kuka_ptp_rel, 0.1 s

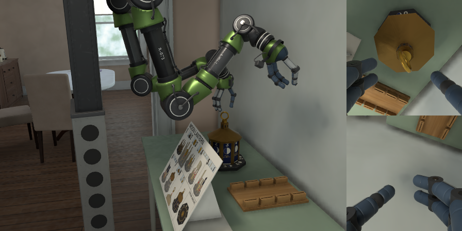R joints 4 9 133 -42 -93 -121, 541 -343 479, 48 -13 -87, -20 95 -25, 24, tips 0 -21 145, 12 20 147, -12 20 147. L joints -24 5 109 -26 -83 -140, 516 76 292, 1 -3 -100, 94 34 0, 70, tips 0 44 145, 12 -43 146, -12 -43 147. Torso joints 816. Base. Camera -138 -1228 682, 28 92 -29, 95 -30 -2

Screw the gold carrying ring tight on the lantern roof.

L: PTP_REL {A1 3.43, A2 -4.94, A3 3.83, A4 1.93, A5 3.64, A6 4.34}
L: GRIP(70.2)
